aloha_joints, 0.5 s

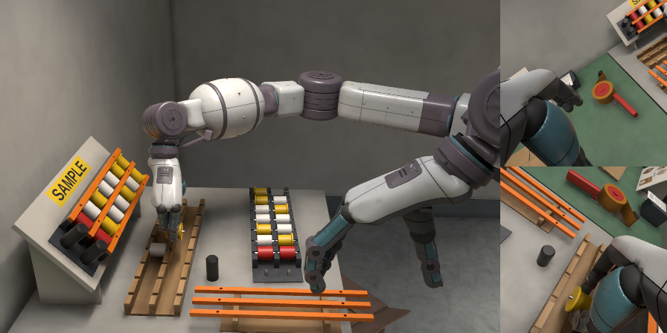R joints 125 28 -90 67 112 -75 -56, 873 -83 92, 3 -19 -98, -3 98 -19, 14, tips 21 33 153, 23 81 155, 9 54 80. L joints 90 83 -15 130 88 -98 42, 520 398 335, 0 0 -100, -100 0 0, 119, tips 22 14 152, 30 -130 154, 6 -130 154. Torso joints 350. Base. Camera 654 929 726, 4 -91 -42, -100 -4 0
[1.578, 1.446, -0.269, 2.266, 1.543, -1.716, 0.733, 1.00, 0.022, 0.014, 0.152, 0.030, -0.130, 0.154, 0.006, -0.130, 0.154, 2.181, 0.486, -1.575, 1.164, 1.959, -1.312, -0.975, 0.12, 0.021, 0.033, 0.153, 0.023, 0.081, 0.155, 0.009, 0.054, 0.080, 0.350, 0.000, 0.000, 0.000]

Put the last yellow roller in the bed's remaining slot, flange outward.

[1.589, 1.435, -0.269, 2.263, 1.541, -1.732, 0.733, 1.00, 0.022, 0.014, 0.152, 0.030, -0.130, 0.154, 0.006, -0.130, 0.154, 2.142, 0.797, -1.530, 1.458, 2.059, -1.260, -1.027, 0.00, 0.022, 0.040, 0.152, 0.025, 0.073, 0.154, 0.009, 0.055, 0.079, 0.348, 0.000, 0.000, 0.000]
